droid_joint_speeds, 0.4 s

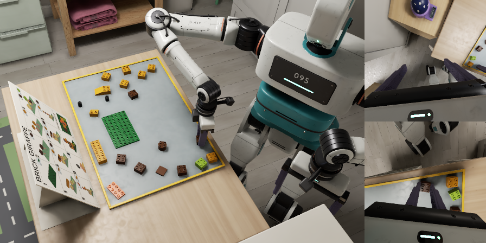R joints 95 63 -118 139 -107 73 -55, 286 -236 24, 0 0 -100, 74 68 0, 31. L joints 113 36 -92 89 -71 102 -125, 475 180 284, 0 0 -100, 0 -100 0, 128. Torso joints 327. Base. Camera 1082 162 1193, -54 -33 -77, -58 81 6

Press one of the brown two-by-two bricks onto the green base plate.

[0.08, 0.07, 0.05, 0.01, 0.12, 0.06, -0.03, 0.85, 0.00, 0.00, 0.00, 0.00, 0.00, 0.00, 0.00, 0.00, 0.000, 0.000, 0.000, 0.000]
